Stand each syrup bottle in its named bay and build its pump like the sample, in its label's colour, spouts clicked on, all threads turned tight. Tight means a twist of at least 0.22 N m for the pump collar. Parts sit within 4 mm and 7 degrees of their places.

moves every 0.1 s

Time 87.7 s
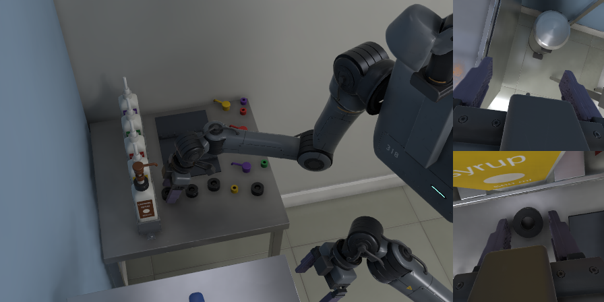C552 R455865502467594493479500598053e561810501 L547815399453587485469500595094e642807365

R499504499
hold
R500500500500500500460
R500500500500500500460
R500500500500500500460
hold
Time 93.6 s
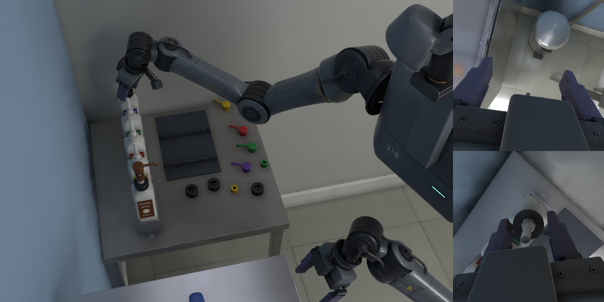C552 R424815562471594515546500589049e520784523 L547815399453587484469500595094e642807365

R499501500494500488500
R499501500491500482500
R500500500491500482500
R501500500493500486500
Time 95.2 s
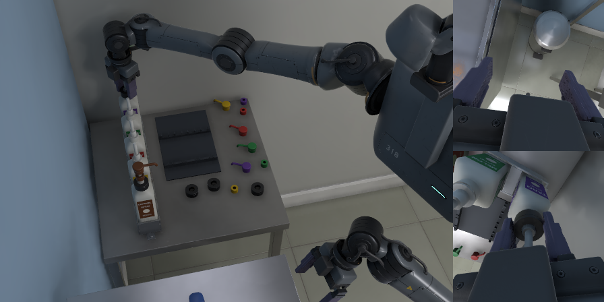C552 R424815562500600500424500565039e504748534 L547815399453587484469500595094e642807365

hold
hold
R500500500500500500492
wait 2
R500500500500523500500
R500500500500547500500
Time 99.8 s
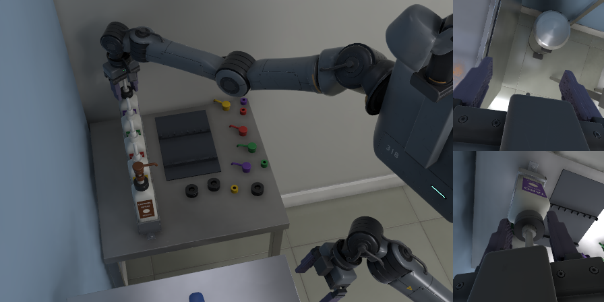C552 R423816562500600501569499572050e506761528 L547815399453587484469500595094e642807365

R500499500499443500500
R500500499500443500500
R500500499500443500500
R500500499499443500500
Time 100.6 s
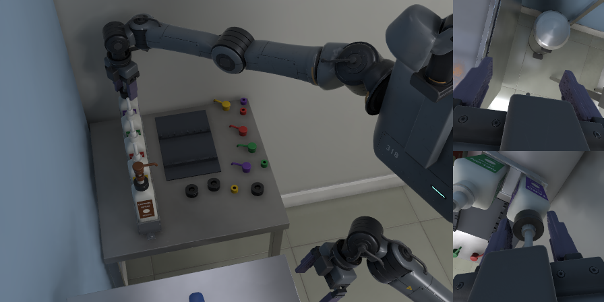C552 R423816562500600500418500557050e504747533 L547815399453587484469500595094e642807365

R500500500500489500500
R500500500500498500500
hold
hold
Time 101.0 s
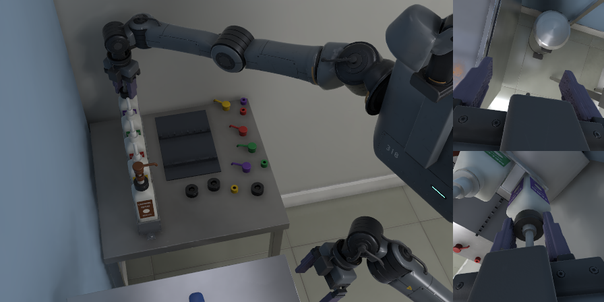C552 R423816562500600500412500548039e504747533 L547815399453587484469500595094e642807365

R500500500500501500492
hold
hold
R500500500500524500500
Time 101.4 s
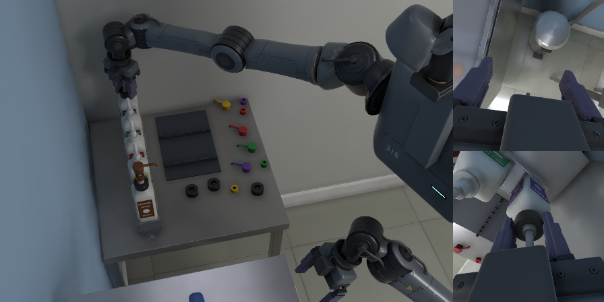C552 R423816562500600500413500548039e504747533 L547815399453587484469500595094e642807365

R499500500500549500500
R499500500500557500500
R500500500500557500500e503516496
R500500500500558500500
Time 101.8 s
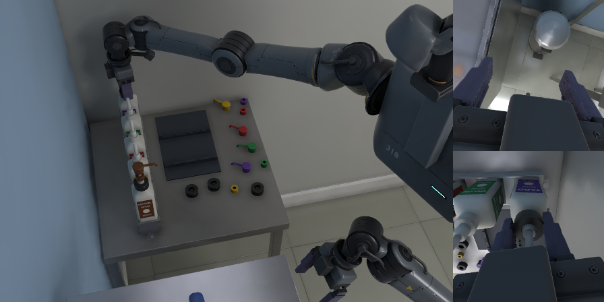C552 R423816562500600500474500596039e504751532 L547815399453587484469500595094e642807365

R500500500500558500500
R500501500500557500500
R500501500500557500500
R500500500500558500500
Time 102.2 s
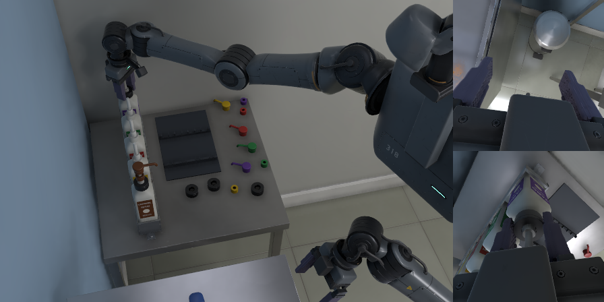C552 R423816562500600500558500582039e506759529 L547815399453587484469500595094e642807365

R499500499500557500500
R499500499500557500500
R500500500500557500500
R500500500500557500500
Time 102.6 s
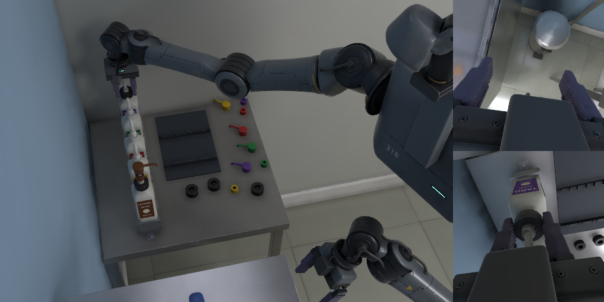C552 R423816562500600500600500507039e506763525 L547815399453587484469500595094e642807365

R499500500500557500500
R499500500500558500500
R500500500500557500500
R500500500500557500500e494489496
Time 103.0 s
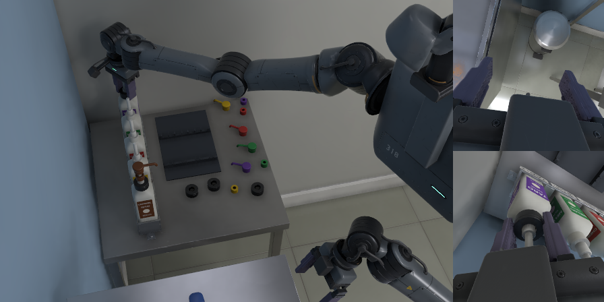C552 R423816562500600500569500428039e503759523 L547815399453587484469500595094e642807365

R499500500500557500500
R499500500500557500500
R500500499501554500511
R500500499501533500500
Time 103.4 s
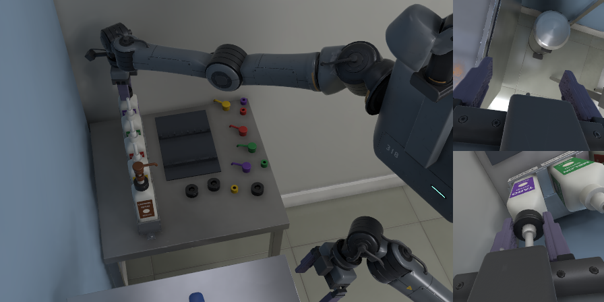C552 R423816562500600500491500400039e500751521 L547815399453587484469500595094e642807365

R500500500500511500500
hold
hold
hold
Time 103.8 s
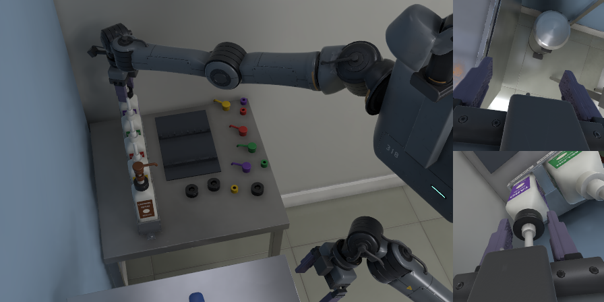C552 R423816562500600500481500402050e499750521 L547815399453587484469500595094e642807365

hold
hold
R500500500500476500500
R500500500500451500500e507520502
R501500500500443500500
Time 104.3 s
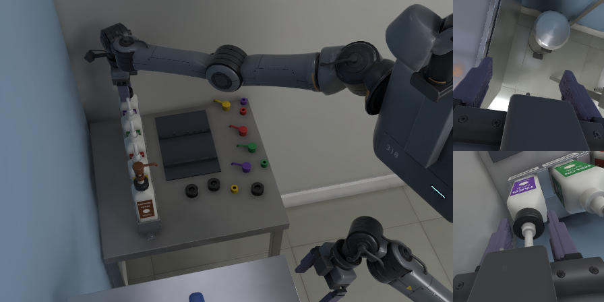C552 R423816562500600500517500402050e501754522 L547815399453587484469500595094e642807365

R501500500500443500500
R500500500499443500500
R499500500499442500500
R500500500500442501500
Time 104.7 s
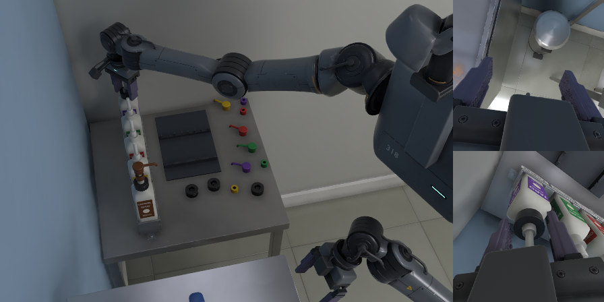C552 R423816562500600500587500451050e504761523 L547815399453587484469500595094e642807365

R500500500500443500500
R500501500500443500500
R499499501499443500500
R500500500499443500500
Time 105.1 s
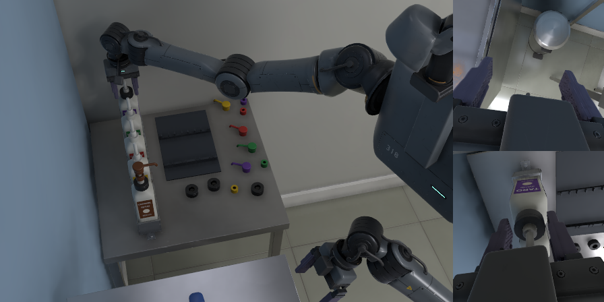C552 R423816562500600500597500525050e506763526 L547815399453587485469500595094e642807365

R500500500500443500500e500492509
R500501500500443500500
R500499500499443500500
R500499500499443500500
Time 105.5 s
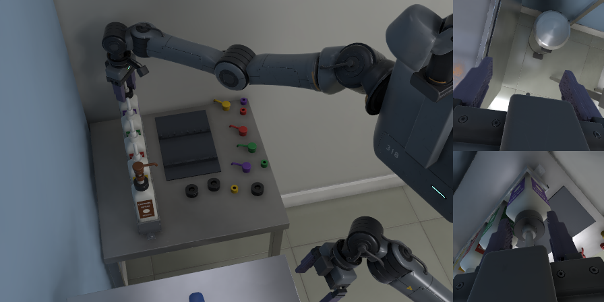C552 R423816562500600500532500595050e506758530 L547815399453587485469500595094e642807365

R500500500500443500500
R500500500500443500500
R500500499500443500500
R500500500500442500500
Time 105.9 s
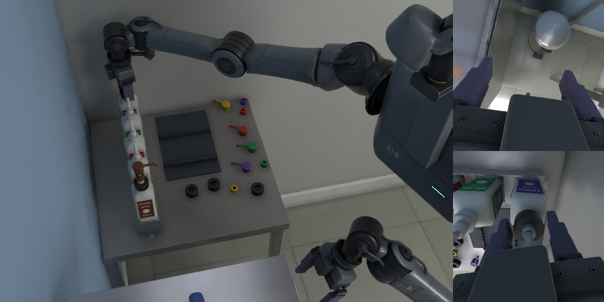C552 R423816562500600500448500585050e504750533 L547815399453587484469500595094e642807365

R500500500500446500483
R500500500500467500500
hold
R500500500500499500500
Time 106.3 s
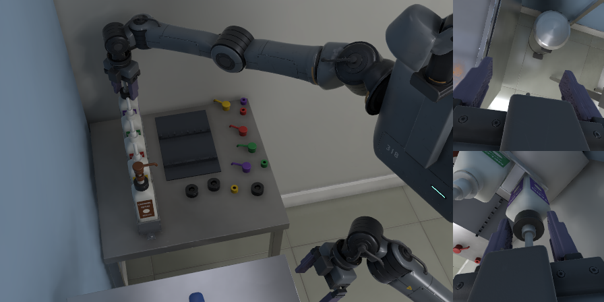C552 R423816562500600500412500548050e504747533 L547815399453587484469500595094e642807365

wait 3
R500500500500500500492
hold
hold
R500500500500524500500
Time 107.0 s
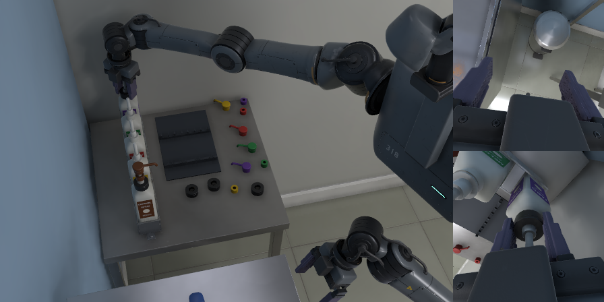C552 R423816562500600500415500552038e504747533 L547815399453587484469500595094e642807365

R500500500500549500500
R500500500500557500500
R500500500500557500500e503515496
R500500500500558500500
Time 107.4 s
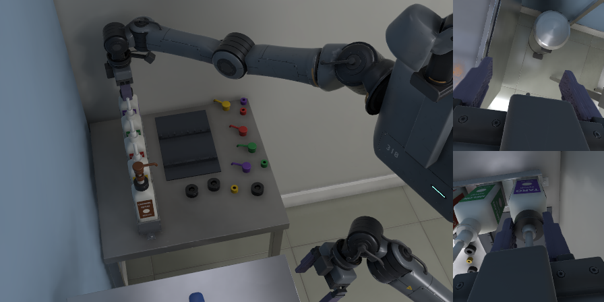C552 R423816562500600500484500599038e505751532 L547815399453587484469500595094e642807365

R500500500500558500500
R500500500500558500500
R500500500500558500500
R500500500500557500500
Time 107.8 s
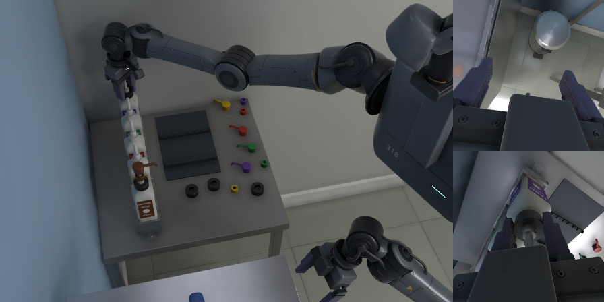C552 R423816562501600500567500574038e506759529 L547815399453587484469500595094e643806365

R500500500500557500500
R500500499500557500500
R500501499500557500500
R499501499500557500500
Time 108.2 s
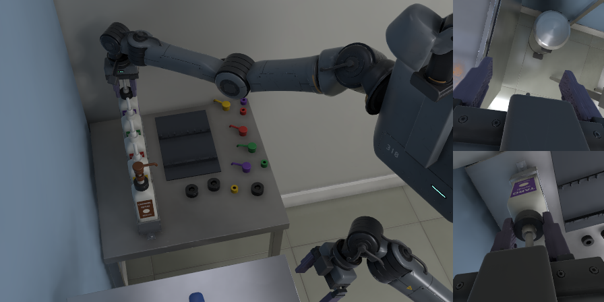C552 R423817562500600500600500496038e506762525 L547815399453587484469500595094e643806365

R499500500500557500500
R500500500500557500500
R500500500500558501500e495495496
R499500500501558500500
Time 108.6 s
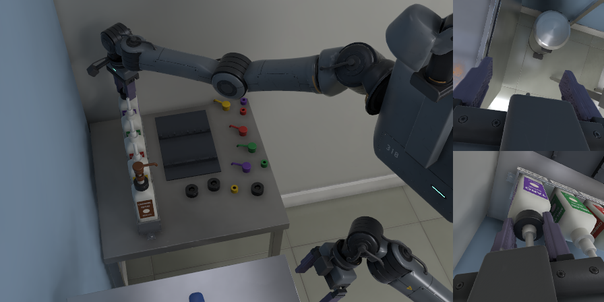C552 R423817562500600500561500420038e504760523 L547815399453587484469500595094e643807365

R499500500500557500500
R500500500500557500500e492483497
R500500500501553500512
R500500500501533500500
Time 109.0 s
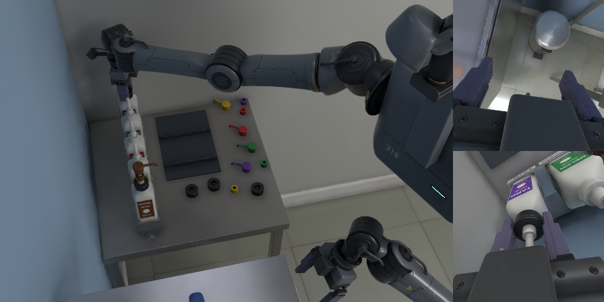C552 R423817562500600500485500401038e500752521 L547815399453587484469500595094e642807365

R500500500500511500500
hold
hold
hold
R500500500500476500500
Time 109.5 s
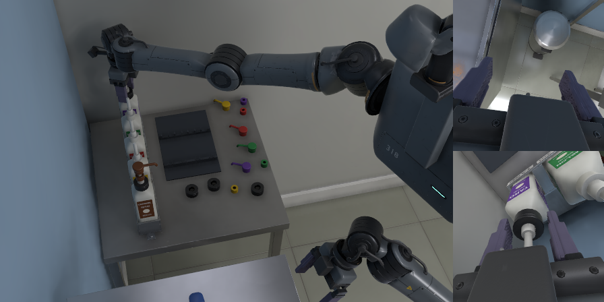C552 R423817562500600500481500402050e500751521 L547815399453587484469500595094e642807365

R500500500500452500500
R500500500500444500500e509520504
R500500500500444500500
R500500500500444500500
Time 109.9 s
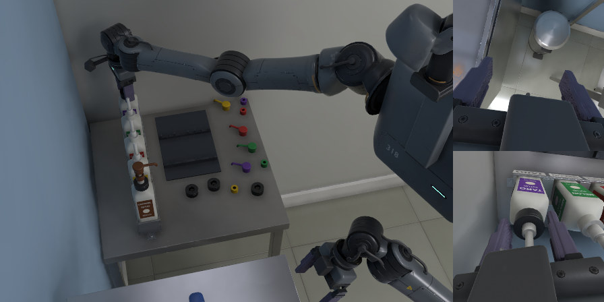C552 R423817562500600500556500417050e503759523 L547815399453587484469500595094e642806365

R500500500500444500500
R500500501500444500500
R500500500499445500500
R500500500499445500500
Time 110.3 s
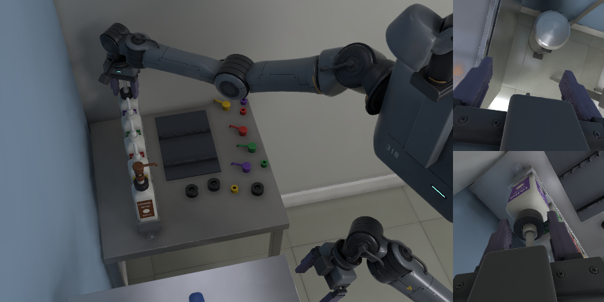C552 R423817562500600500598500478050e505762525 L547815399453587484469500595094e643806365

R500500501500444500500
R500500501500444500500
R500500500500444500500
R499500499500444500500
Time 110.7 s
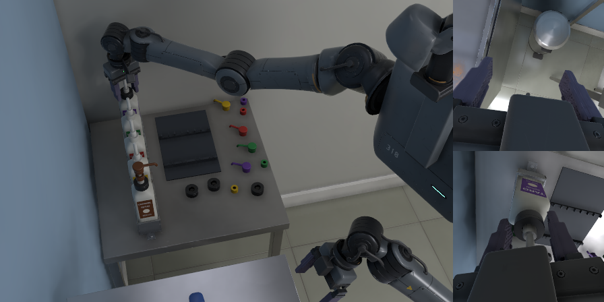C552 R423817562500600501573499568050e506761527 L547815399453587485469500595094e643806365

R500500500499444500500e497483511
R500499500499444500500
R500499500500445500500
R500500499500445500500
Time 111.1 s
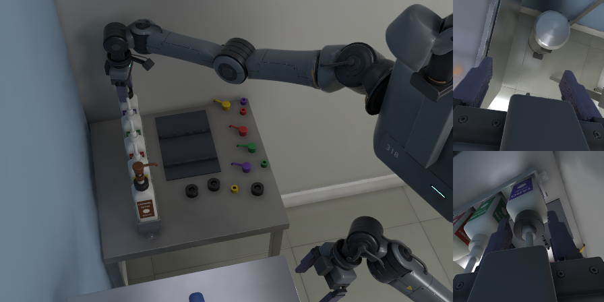C552 R423817562500600500497500600050e505754532 L547815400453587485469500595094e642807365

R500500499500444500500
R500500501500444500500
R500500501500448500483
R500500500500468500500
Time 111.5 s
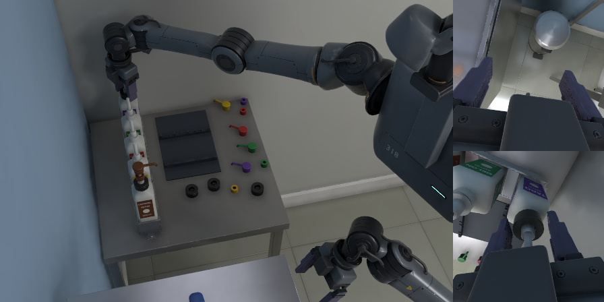C552 R423817562500600500423500564050e504747533 L547815399453587485469500595094e642807365

R500500499500489500500
hold
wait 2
R500499500500500500492
hold
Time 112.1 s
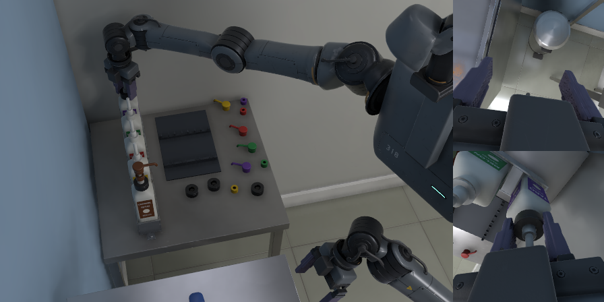C552 R423817562500600500417500556039e504747533 L547815399453587484469500595094e642807365

R500500501
hold
hold
R499500500500524500500
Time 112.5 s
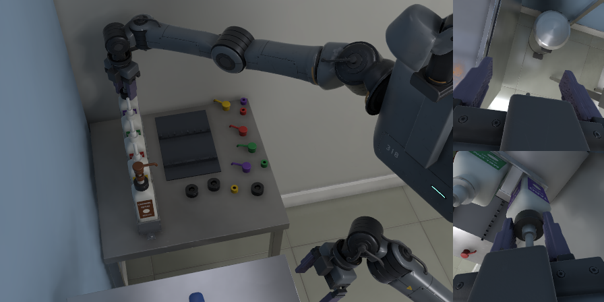C552 R423817562500600500420500560039e504747533 L547815399453587484469500595094e642807365

R499500500500548500500
R500500500500556500500
R500500500500556500500
R500500500500557500500
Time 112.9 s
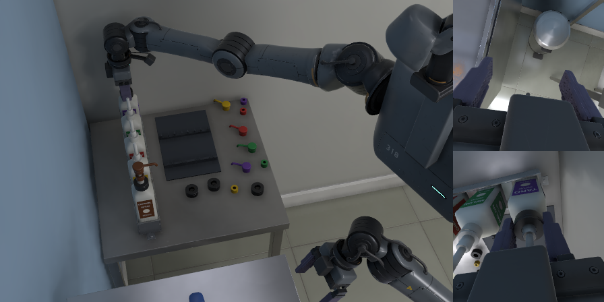C552 R423817562500600500481500598039e504751532 L547815399453587484469500595094e642807365

R500500500500557500500e504520493
R500500500500556500500
R500500500500556501500
R499500500500556501500
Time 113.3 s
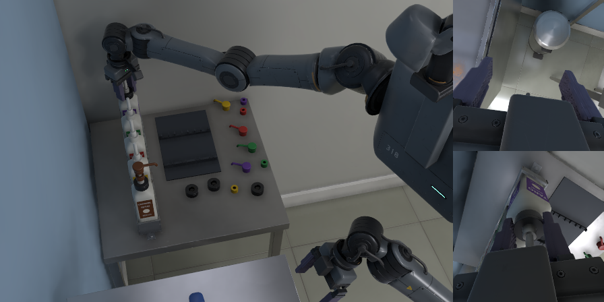C552 R423817562500600500571499571039e506759529 L547815399453587484469500595094e642807365

R499500500500556500500
R499500500500556500500
R499500500500556501500
R499500499500556501500
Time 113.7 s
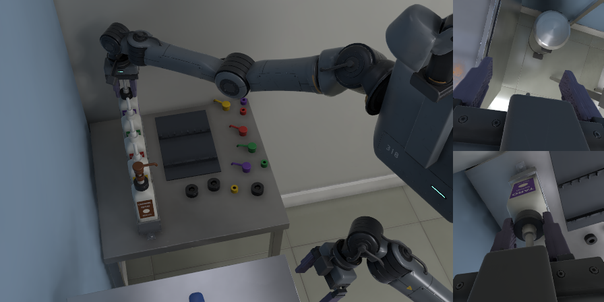C552 R423817562501600500600499492039e506762525 L547815399453587484469500595094e642807365

R499500499500556501500
R499500500500556501500
R499500500500556501500
R499500500500555500500e493487496
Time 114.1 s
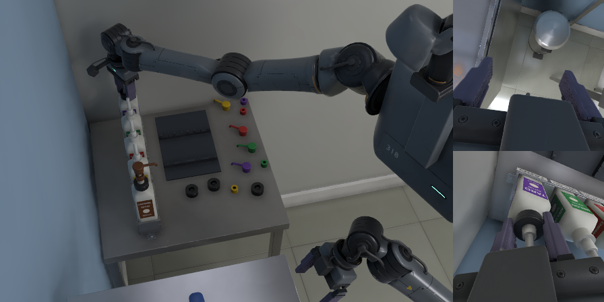C552 R423817562500600500559500419039e503760523 L547815399453587484469500595094e642807365

R499500500500555500500
R499500501500556500500
R499500500501552500511
R499500500501532500500
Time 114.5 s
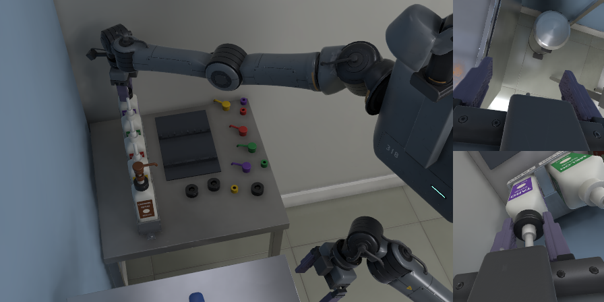C552 R423817561501600500485500401039e500751522 L547815399453587484469500595094e642807365

hold
hold
R500500500500500501500
hold
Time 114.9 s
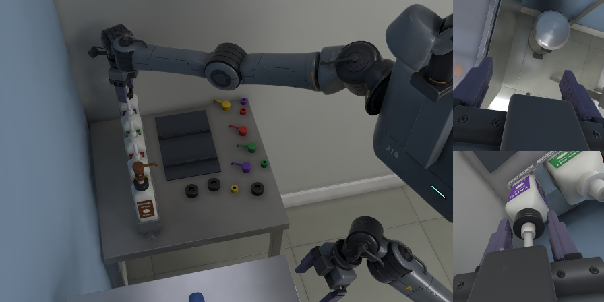C552 R423817562500600500481500402050e499751521 L547815399453587484469500595094e642807365

R500500500
hold
hold
hold
R500500500500476500500e504511501
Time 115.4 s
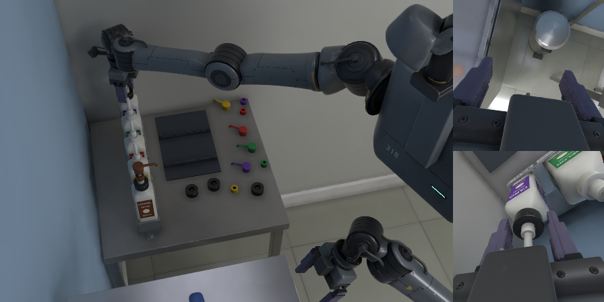C552 R423817562500600500486500401050e500751521 L547815399453587484469500595094e642807365

R500500500500451500500
R501501500500443500500
R501500500500443500500
R500500500500442500500
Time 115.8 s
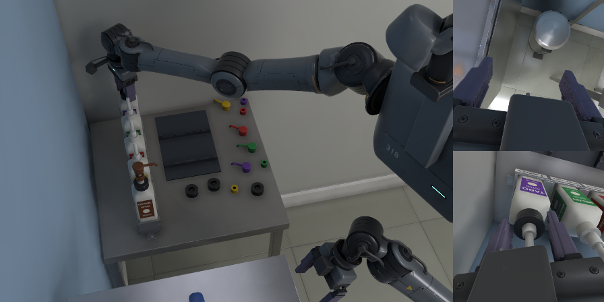C552 R423817562500600500566500425050e503759523 L547815399453587484469500595094e642807365

R500500500500442500500
R500500500500443500500
R500500500500443500500
R500500500500443500500
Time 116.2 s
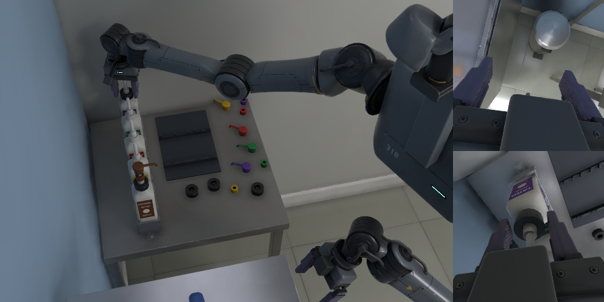C552 R423817562500600501600500504050e506763525 L547815399453587484469500595094e643807365

R500500500499443500500
R500500500499443500500e500492510
R499499500500443500500
R500499500500443500500
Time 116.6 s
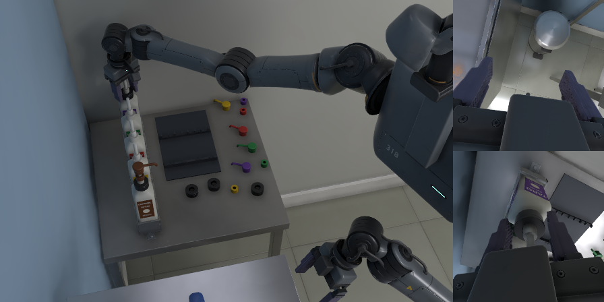C552 R423817562500600501561499579050e506760528 L547815399453587485469500595094e643807365

R500500500499443500500
R500500500499443500500
R500500500500443500500
R500500500500443500500
